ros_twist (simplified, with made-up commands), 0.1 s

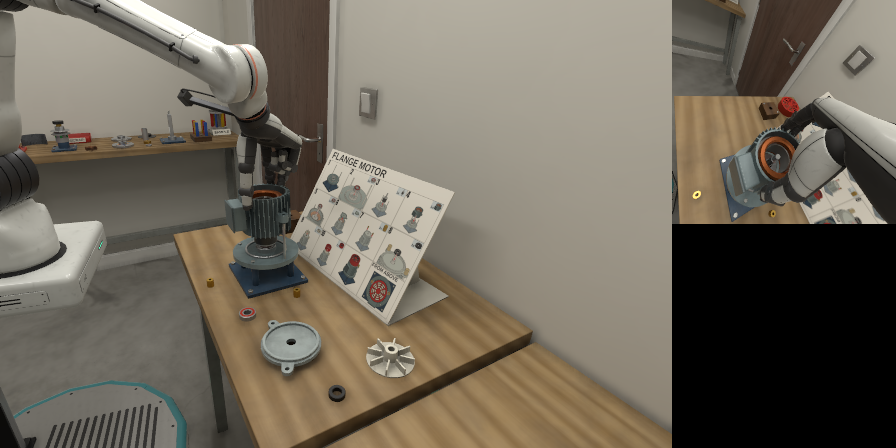R 572 -61 222, -4 6 -100, 59 81 2, 112, tips 22 2 177, 33 136 181, 8 135 178, -14 60 80, -31 60 73. Base. Camera 459 -889 512, 30 86 -41, 95 -32 3

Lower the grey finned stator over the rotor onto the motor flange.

twist: {linear: {x: 0.003, y: -0.002, z: -0.023}, angular: {x: 0.00, y: 0.00, z: 0.00}}
gripper: {position: 0.097}
thumb: {thumb_x: 0.000, thumb_y: 0.000, thumb_z: 0.000}
index: {index_x: 0.000, index_y: 0.000, index_z: 0.000}
middle: {middle_x: 0.000, middle_y: 0.000, middle_z: 0.000}
ring: {ring_x: 0.000, ring_y: 0.000, ring_z: 0.000}
little: {little_x: 0.000, little_y: 0.000, little_z: 0.000}
cmd_vel: {linear: {x: 0.000, y: 0.000}, angular: {z: 0.00}}
